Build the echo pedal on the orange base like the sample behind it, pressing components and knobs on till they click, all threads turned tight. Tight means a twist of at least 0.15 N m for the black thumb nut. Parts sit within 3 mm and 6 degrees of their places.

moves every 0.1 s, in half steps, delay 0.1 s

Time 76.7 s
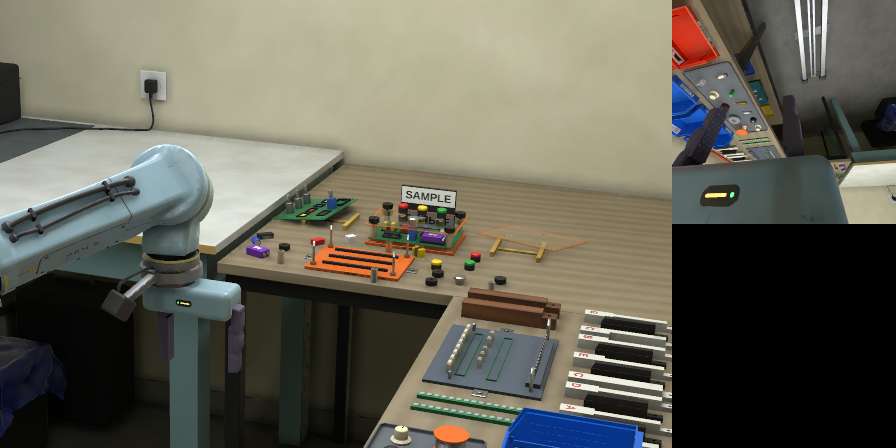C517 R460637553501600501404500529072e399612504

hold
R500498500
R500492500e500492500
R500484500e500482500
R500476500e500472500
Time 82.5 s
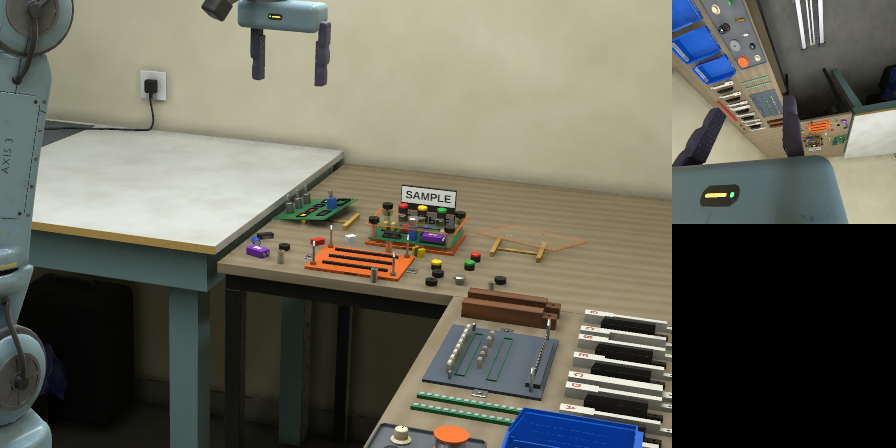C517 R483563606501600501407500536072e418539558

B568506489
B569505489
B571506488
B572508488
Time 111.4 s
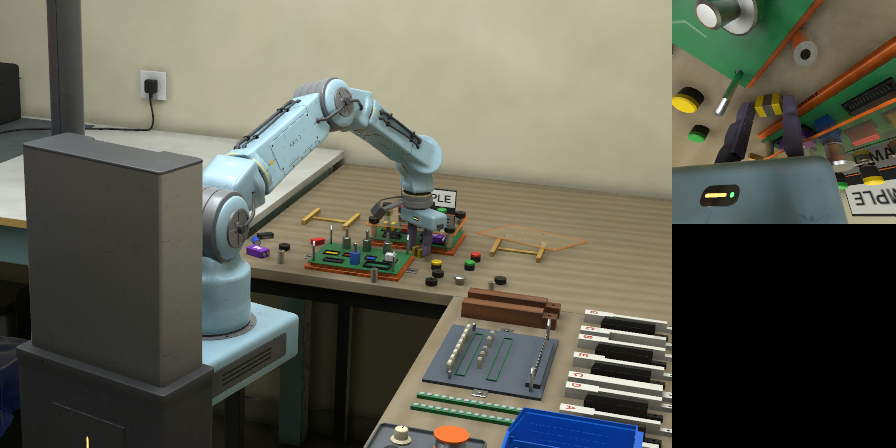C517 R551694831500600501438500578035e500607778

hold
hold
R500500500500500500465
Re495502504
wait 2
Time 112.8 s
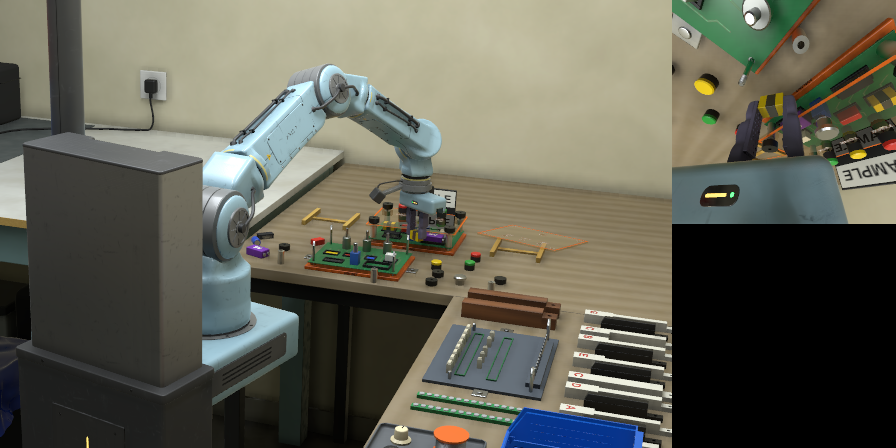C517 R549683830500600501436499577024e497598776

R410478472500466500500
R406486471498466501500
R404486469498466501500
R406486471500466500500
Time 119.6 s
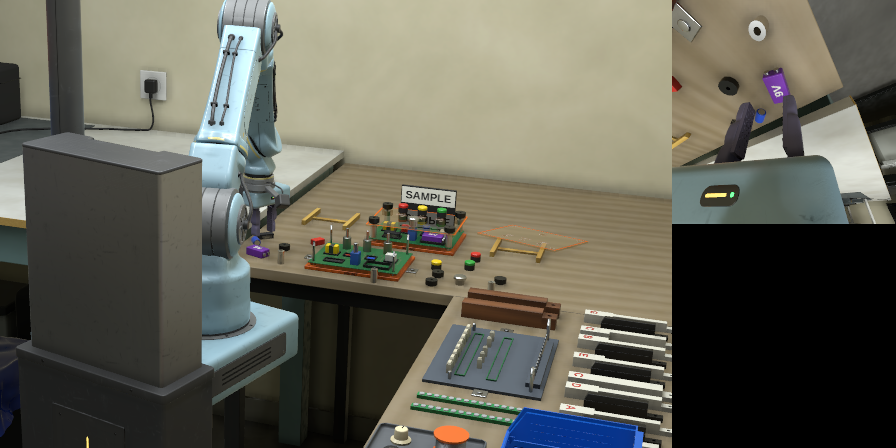C517 R466684817500600501436501423035e465569766

hold
hold
hold
hold
R502516499
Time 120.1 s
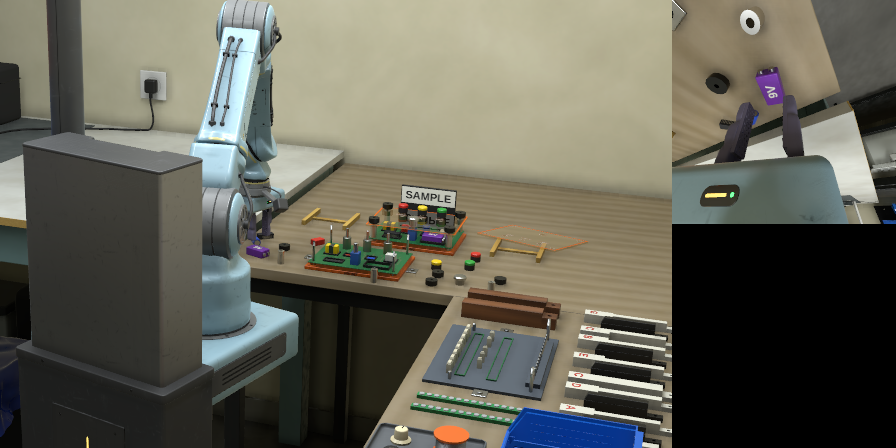C517 R465686817500600501439501421035e464570767

R500530500500502500500
R501536502
R501532502
R501522502
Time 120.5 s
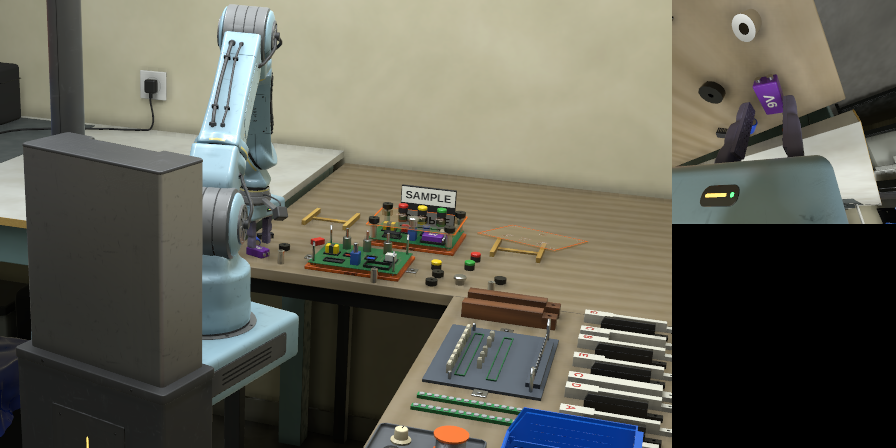C517 R465691817500600501439501421035e464573770

R501510502
R501502502
hold
hold
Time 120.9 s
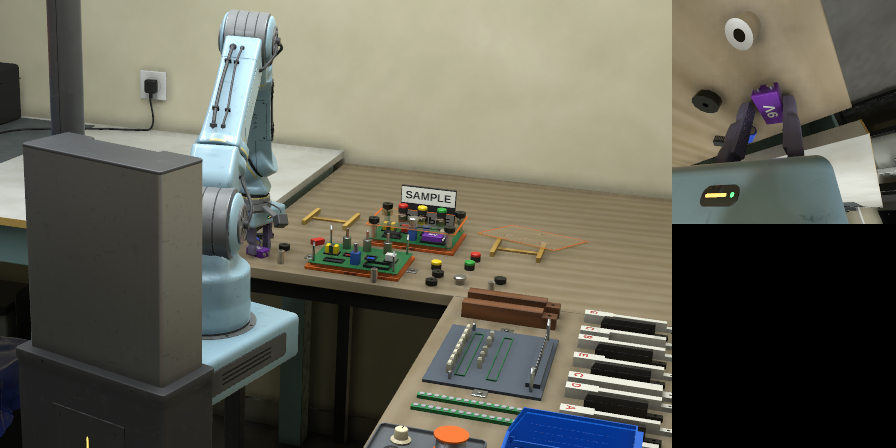C517 R466694818500600501438501421035e465575771

hold
R500500500500500500465
hold
hold
hold
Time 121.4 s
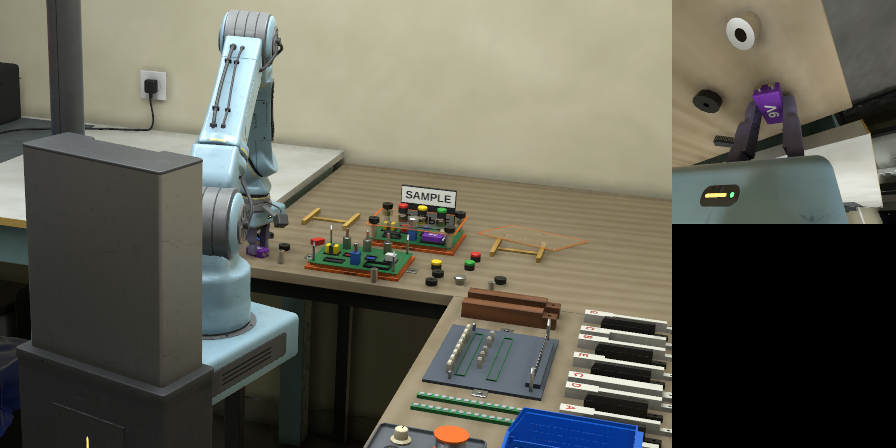C517 R466694818500600501438501421025e465575771

hold
hold
R500484500
R500456500
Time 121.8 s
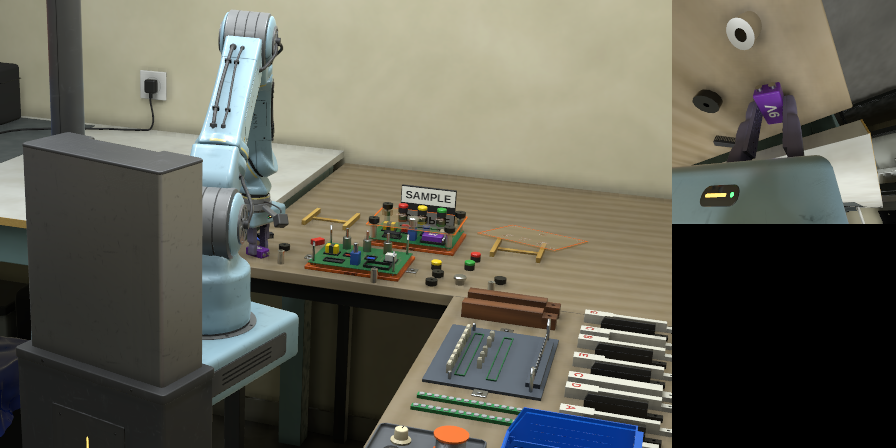C517 R466694818500600501438501421024e465575771

R512436495500498500500e503460463
R532430488500494500500e514456456
R560440480498490501500e536462456
R583464470498488501500
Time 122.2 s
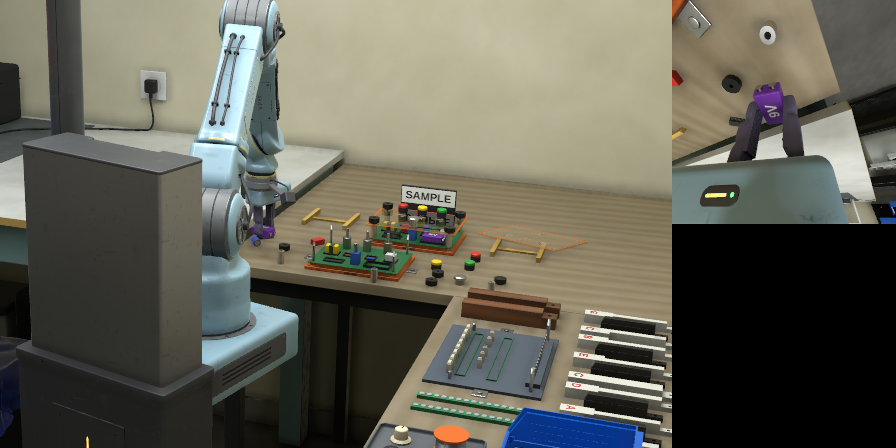C517 R470680816500600501441501419024e466568764

R597484466500486500500
R603490466500484500500
R600490466500484500500
R600488466500484500500
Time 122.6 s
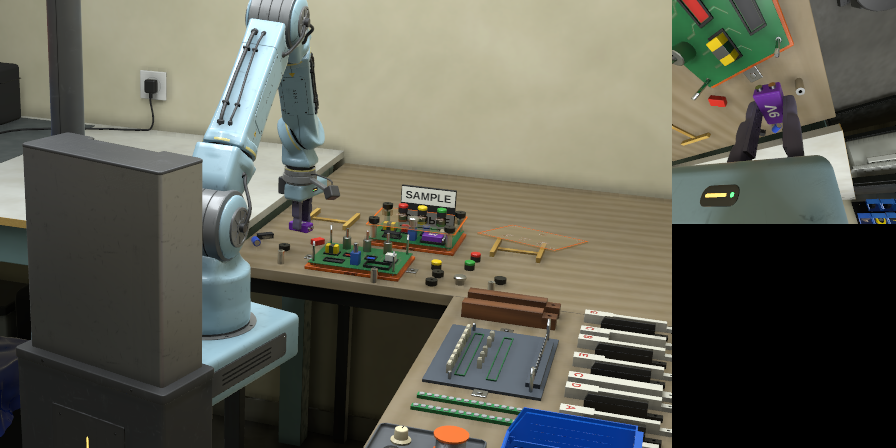C517 R492676808500600501450500413024e479564756

R602488465500484500500
R600488466500484500500
R599492467500484500500
R594498468500484500500
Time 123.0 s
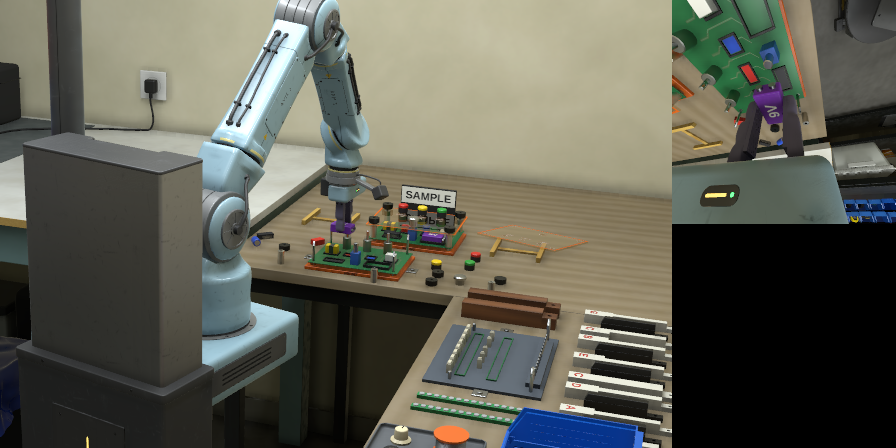C517 R514674801500600501461501408024e492563749

R581518472500486500500
R555546481500490500500
R530560492
R513558497
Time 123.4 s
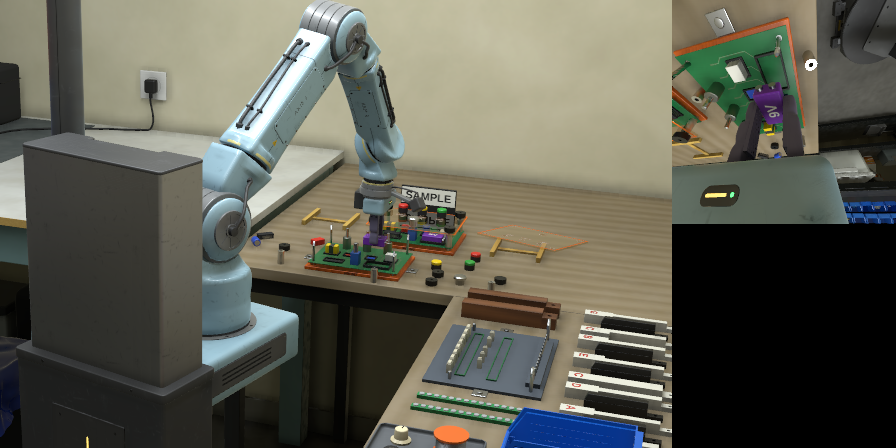C517 R529680795500600500470500405024e503567745

R503542497
R500518500
hold
hold
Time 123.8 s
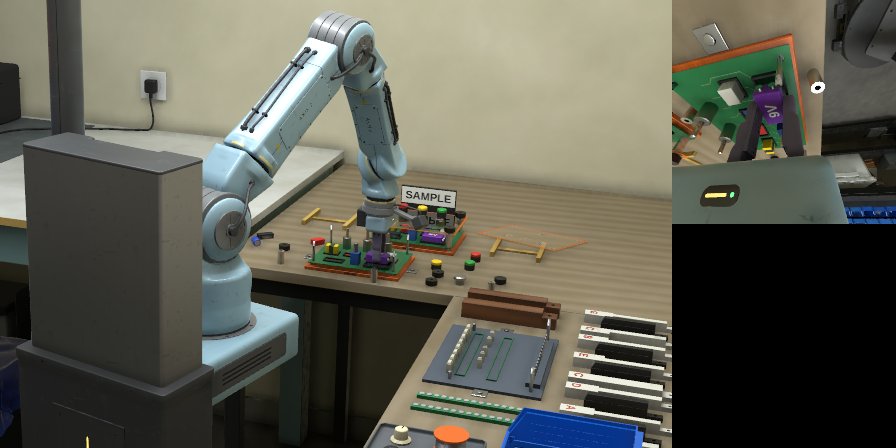C517 R530687795500600501470501405024e507572749

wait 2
R499502498499500498500
R499506498500500497500
R500508500500500497500
R500508500
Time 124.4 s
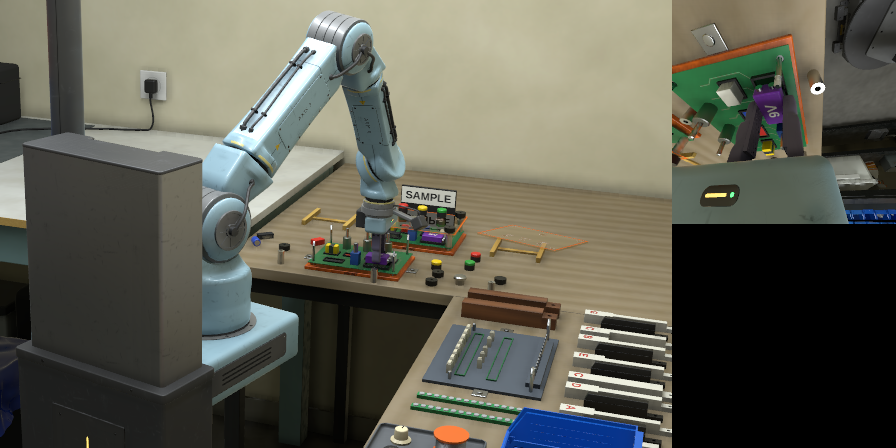C517 R530688795501600501470501405024e506572749

R500508500
R500506500
hold
R500500500
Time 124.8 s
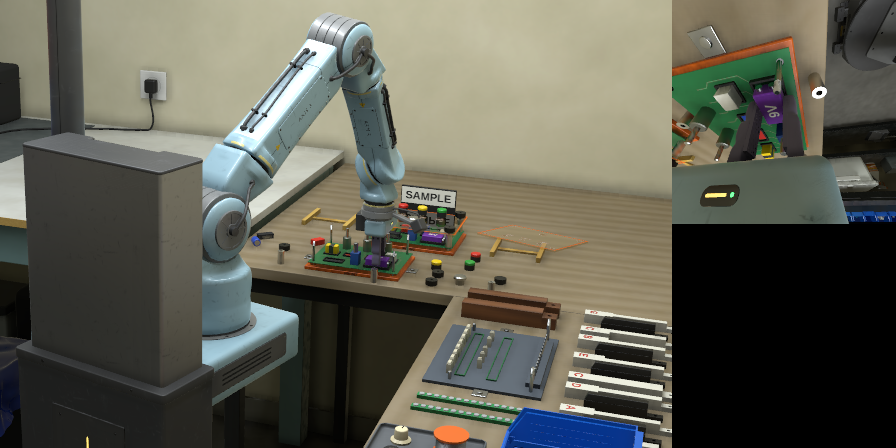C517 R530690795502600500470501405024e506573750

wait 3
R500500500500500500510
R500500500500500500509
hold
hold
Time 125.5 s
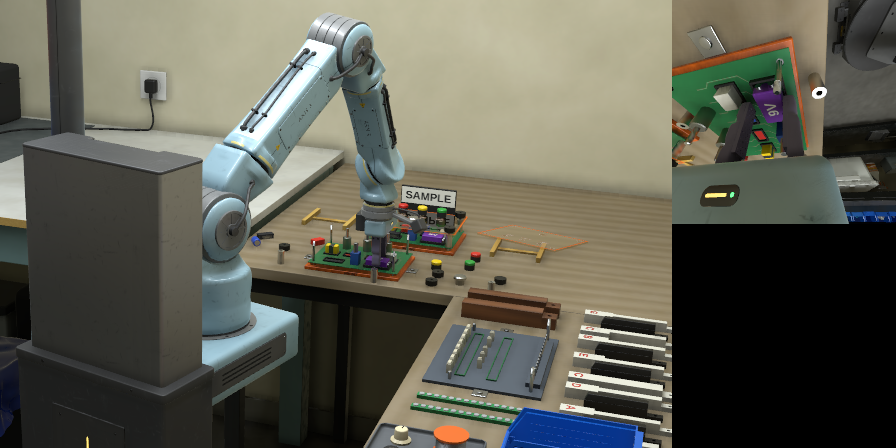C517 R530690795502600500470501405034e507573750

R499500498
R498500494
R498486494e490488495
R500462497e484476485
R492442507500508500500e474468483
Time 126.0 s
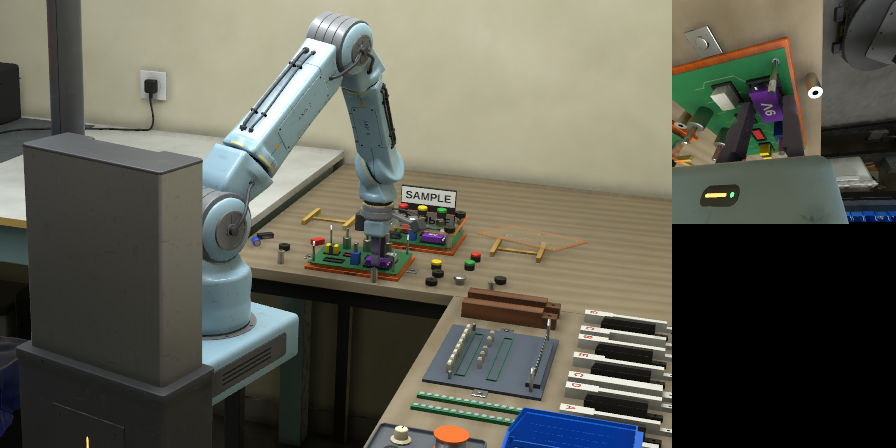C517 R530689794502600500470501405034e506572750

R479434518500524500500
R459450538500544500500
R441480554500566500500
R432504565500578500500
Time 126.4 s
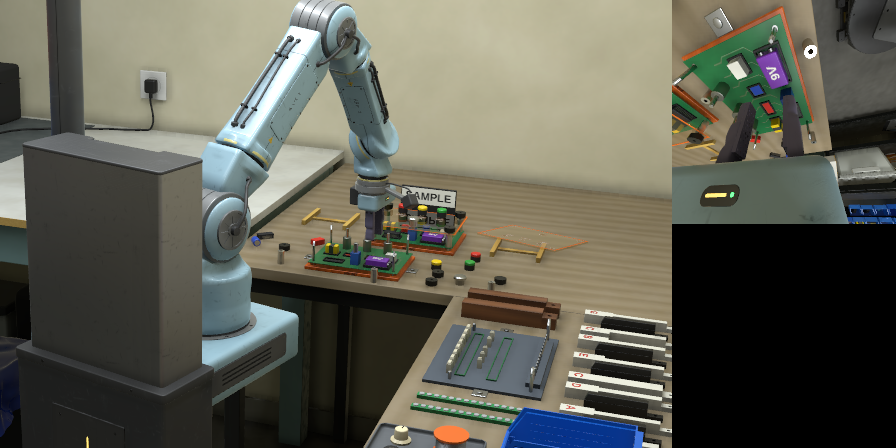C517 R525676798502600500453501412034e498566748

R427510569500582500500
R427510569500582500500
R427510569501582502500
R426510567501582502500
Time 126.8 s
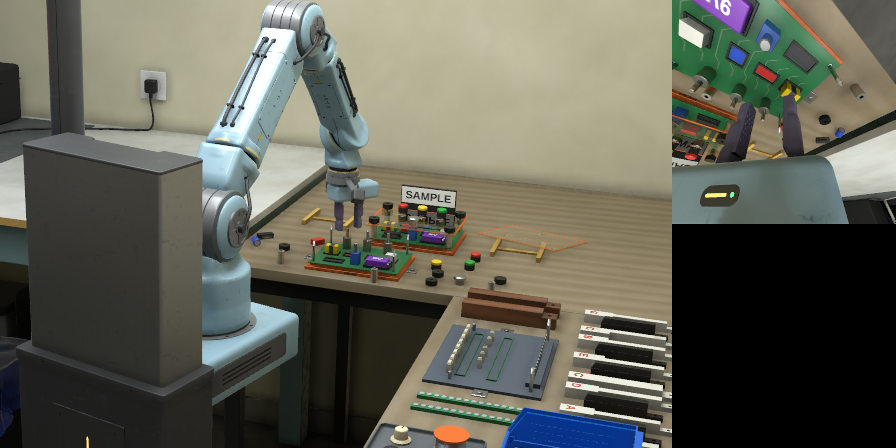C517 R509677813501600500411501455034e484569760

R429510567500582500500
R427510569500582500500
R427510569502582499500
R429510567502582499500
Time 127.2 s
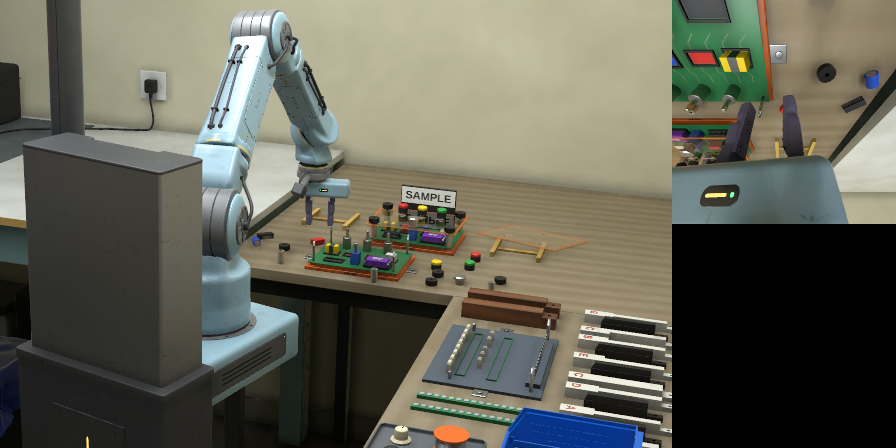C517 R493680828500600500401500515034e469575771

R427510569500584500500
R427510569500582500500
R429510567502580499500
R442514555503566500500e441556530
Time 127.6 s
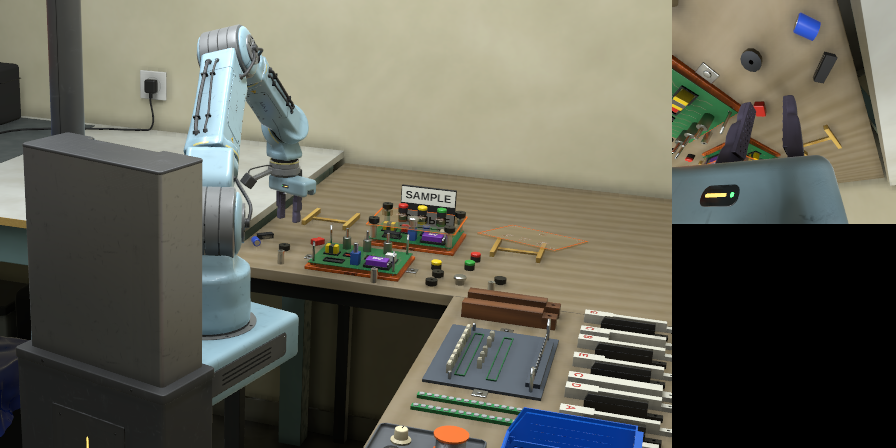C517 R477682843500600500429500570034e453585779

R462526538501544502500e463548521
R483524517500522500500
R497512505500508500500
hold
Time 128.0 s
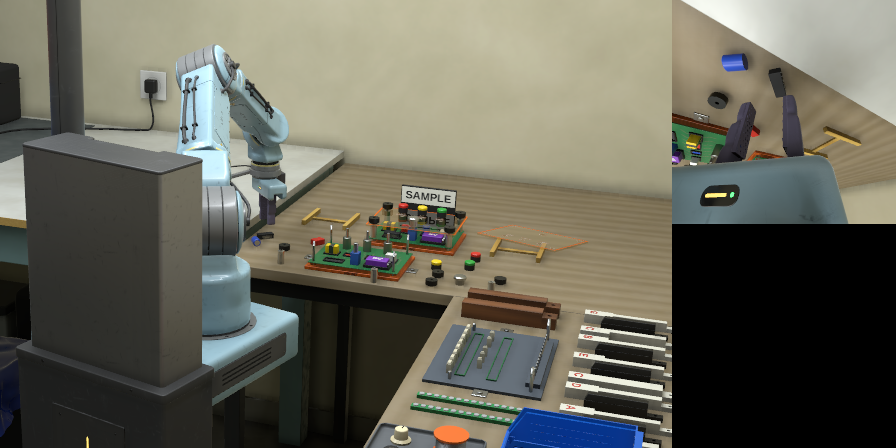C517 R468686852500600501458500591034e444595784

hold
hold
hold
R502516499500500500489
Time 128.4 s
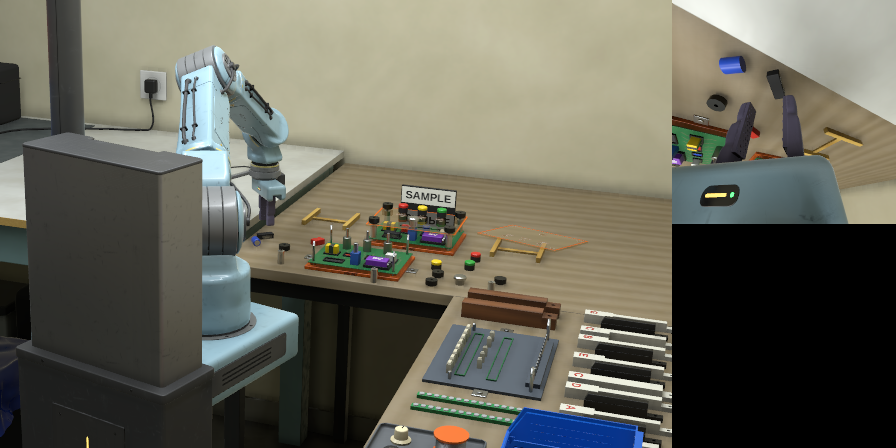C517 R468686852500600501458499591034e444596784

R499532498
R500538500
R500532500
R502520499
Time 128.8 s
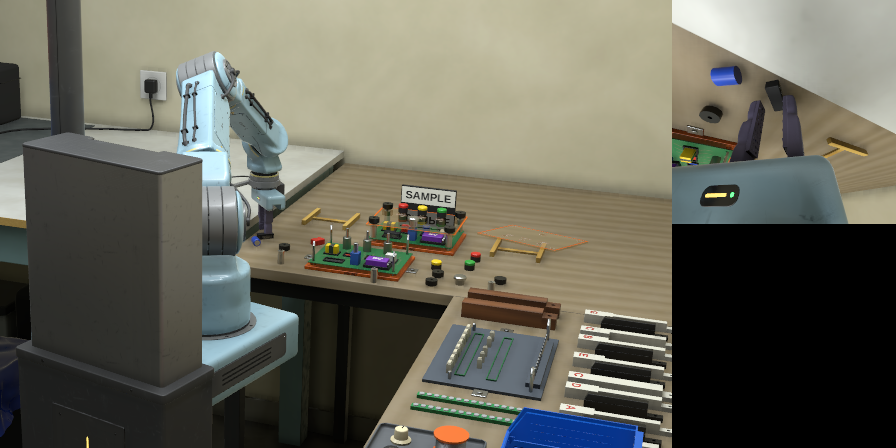C517 R468693852500600501458499591023e444599785

R502510496
hold
hold
hold
R500500500500500500477
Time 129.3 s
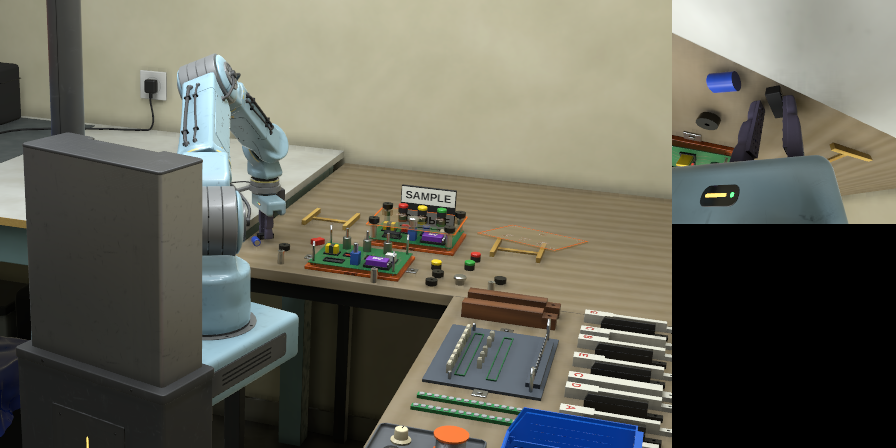C517 R468695851500600501459499591023e444600786

hold
hold
hold
hold
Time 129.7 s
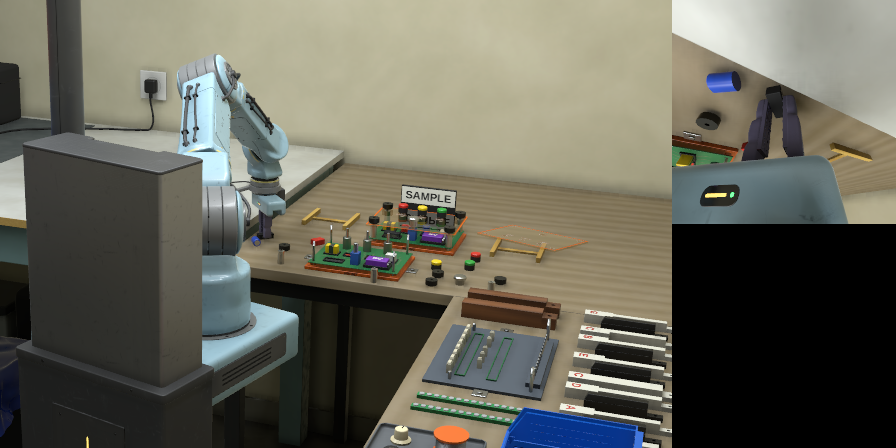C517 R468695851500600501459499591013e444600786

hold
R503486497
R508464491500504500500
R525458471500514500500
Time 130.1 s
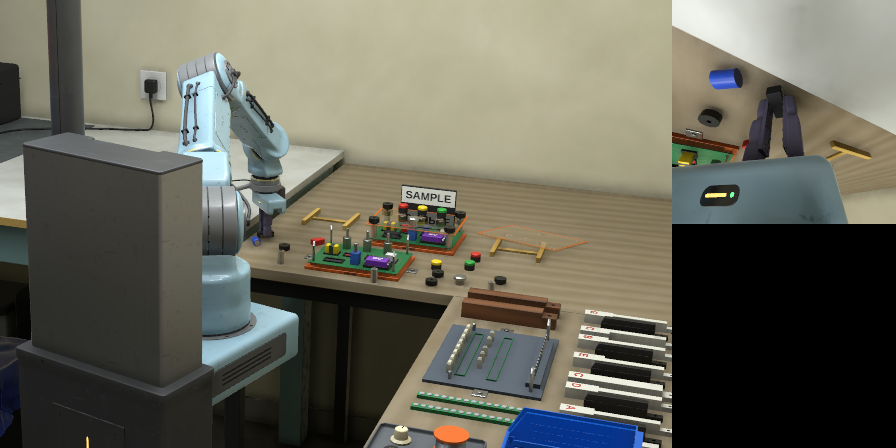C517 R468692851500600501459499591013e444599786

R549472444500526500500
R568484425498534501500
R572488419498536501500
R568488423500536500500
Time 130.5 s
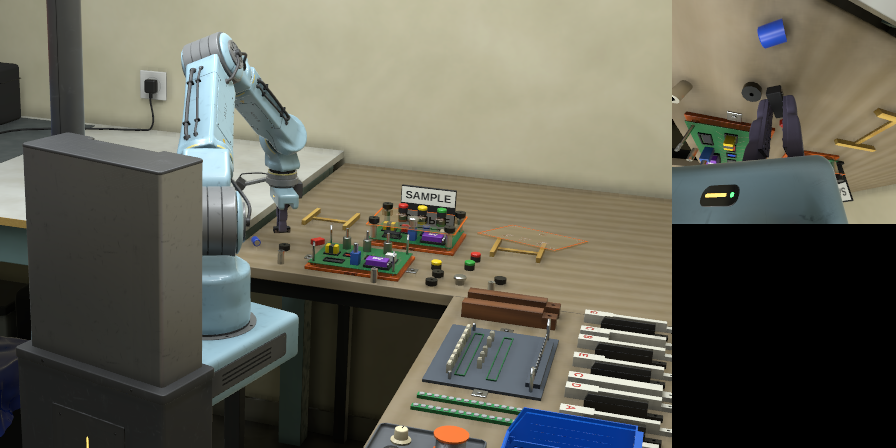C517 R480687838500600501478499598013e447589781

R569488421500538500500
R569488421499536498500
R569488421499536498500
R568490423500536500500
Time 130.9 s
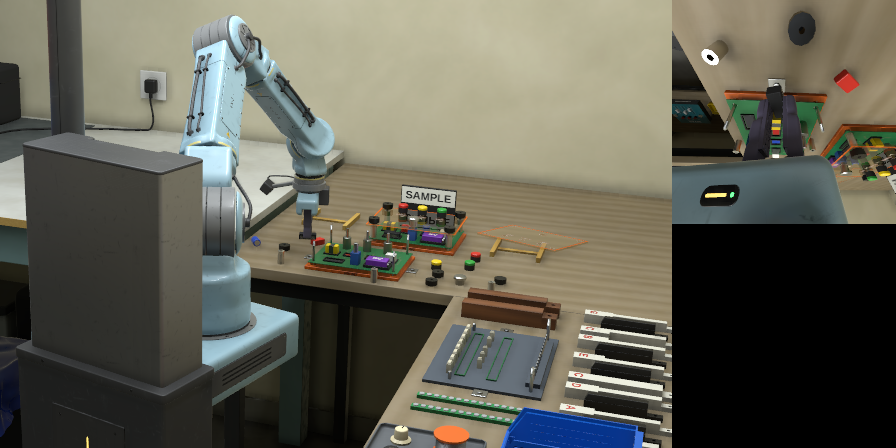C517 R495684821500600501506499600013e453580775

R568492423500534500500e531480484
R553508439498528501500
R529530467498516501500
R511536488499506498500
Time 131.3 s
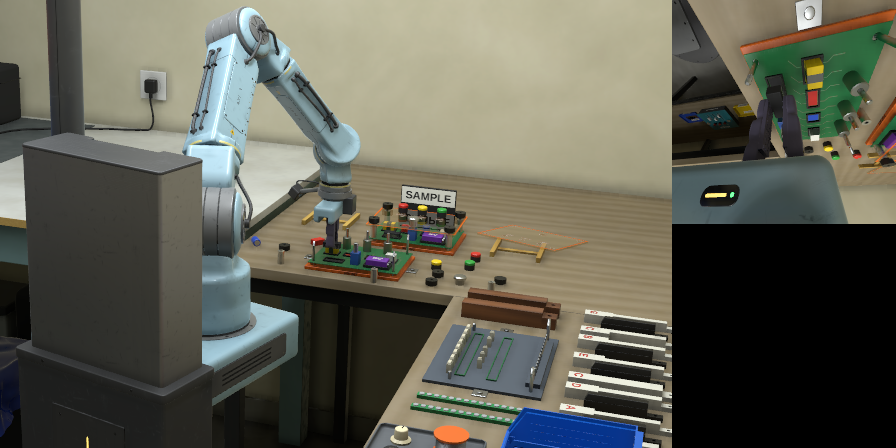C517 R508685806500600501529499596013e460576772

R503518497
R499502498500500500500
R500500500
hold
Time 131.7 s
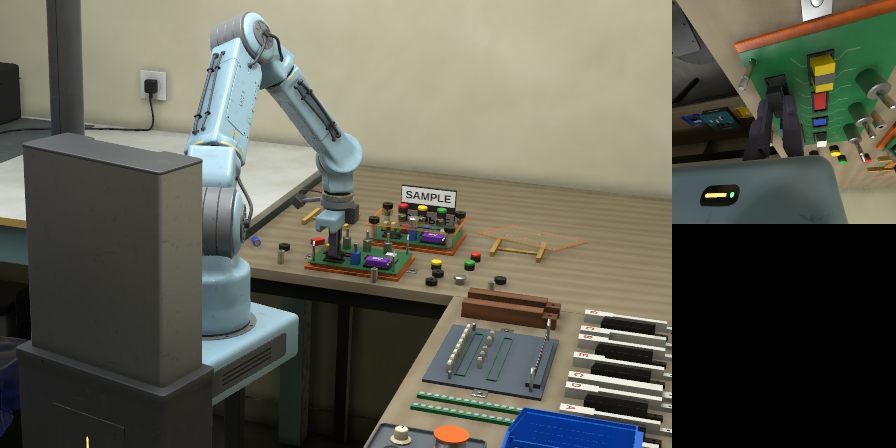C517 R509688805500600500530499595013e462578774

hold
hold
R498504504501498502500
R497508505
R498508501
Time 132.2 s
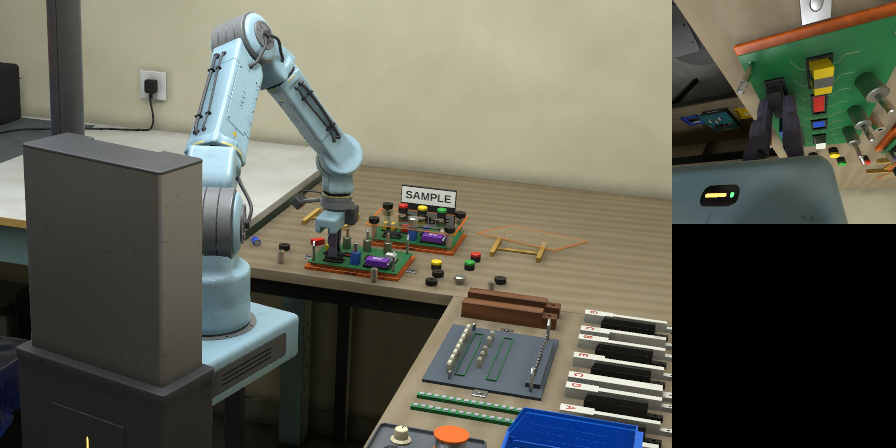C517 R508689806499600501529499596013e462578774

R500508500
R500506500498500501500
R500506500
hold
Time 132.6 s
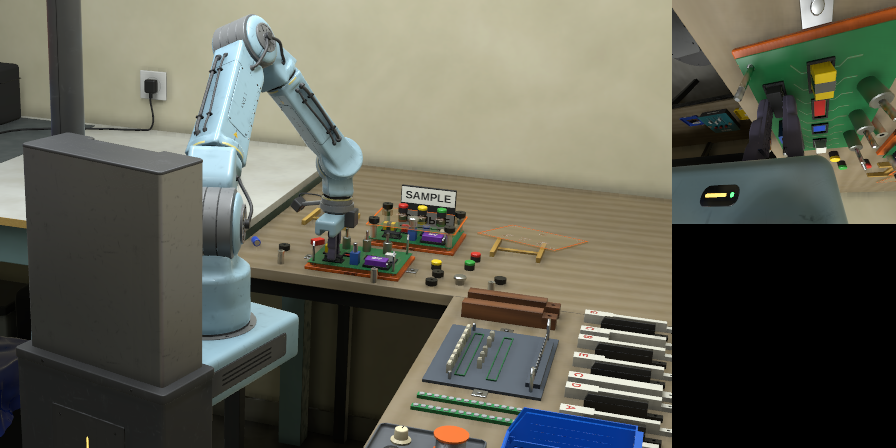C517 R508690806499600500529500596013e463579774

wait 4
R500512500
R500520500
R500528500
R500534500
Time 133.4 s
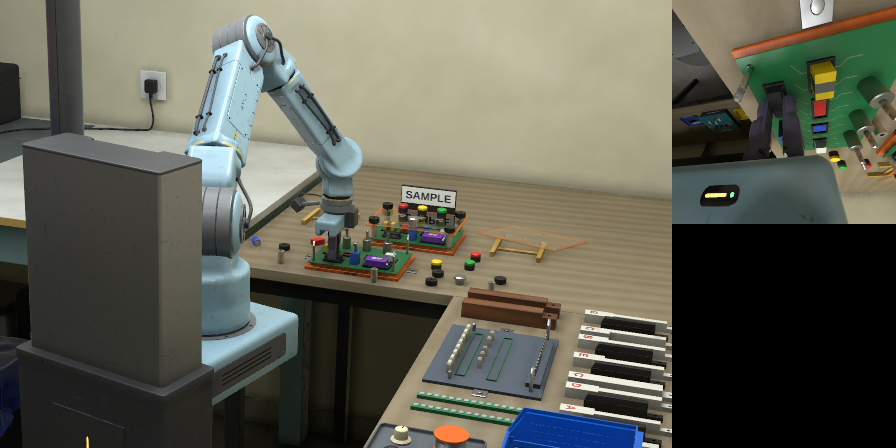C517 R508691806499600501529500596013e463579775

R500534500
hold
R500522500
R500512500
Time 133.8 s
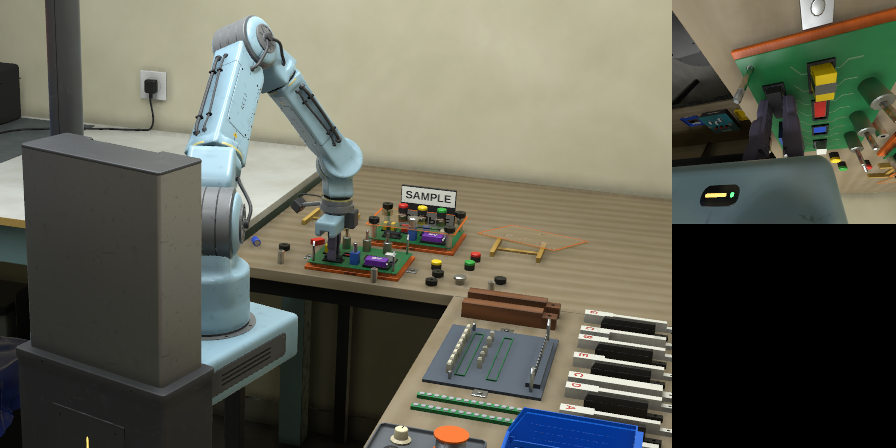C517 R508691806499600501529500596013e463580775

R500502500
R502494499
R502492499
R500494500
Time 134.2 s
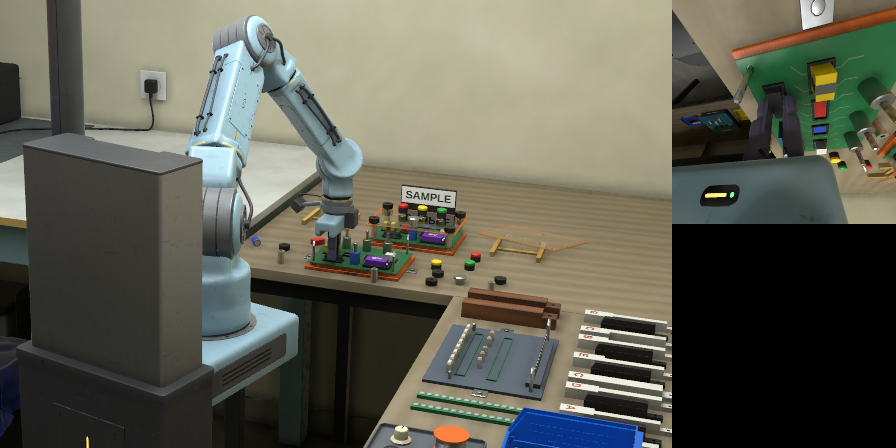C517 R508691806499600500529500596013e463579774

hold
R500498500502500499500
R500498500
hold
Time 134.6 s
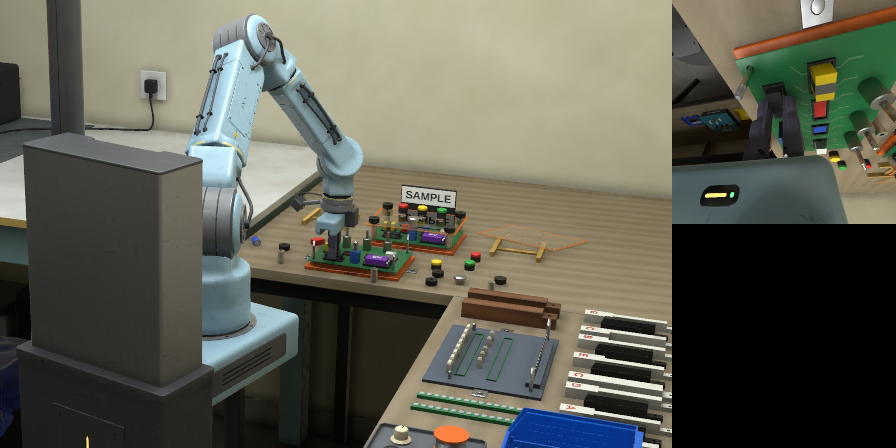C517 R508690806499600500529500596013e463579774

hold
R500502500
R500506500
hold
hold
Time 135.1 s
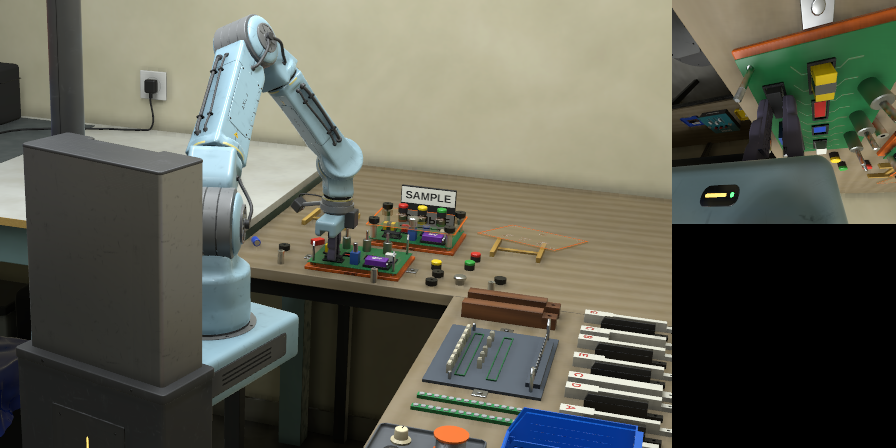C517 R508691806499600501529500596013e463579774

hold
R500500500500500500521
hold
hold
hold
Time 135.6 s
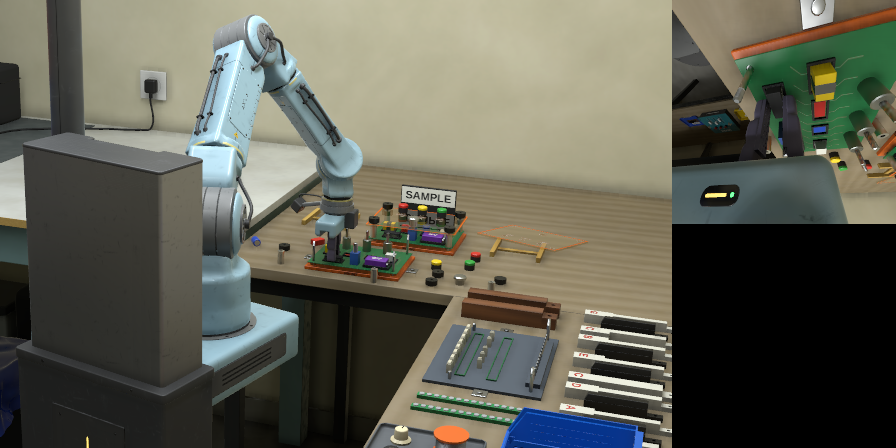C517 R508691806499600501529500596020e463579774

hold
hold
R500500500
R503500503
R501486504
